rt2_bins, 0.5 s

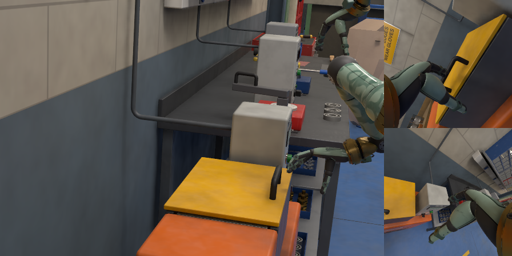R 446 26 1285, 0 0 -100, 100 0 0, 81, tips 13 -10 103, 18 89 104, 3 90 105. L 361 141 974, 12 49 -86, -70 -57 -42, 81, tips 13 8 104, 19 -87 105, 3 -88 105. Camera -689 1159 1459, 82 -52 -25, -52 -85 7

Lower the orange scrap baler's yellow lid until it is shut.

0 126 128 128 128 127 128 0 128 128 128 128 128 128 128 128 128 130 131 199 91 163 124 0 128 128 128 128 128 128 128 128 128
